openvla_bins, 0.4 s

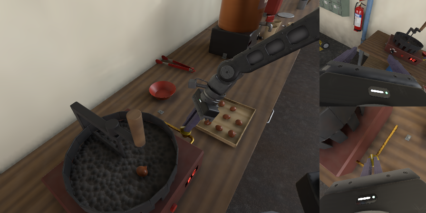R 104 77 683, -41 70 58, -13 -68 72, 10. L 183 454 72, -85 4 53, 35 -71 61, 110. Camera 616, -5 -72 -69

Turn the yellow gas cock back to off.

128 128 128 128 128 128 79 128 128 128 128 128 128 255
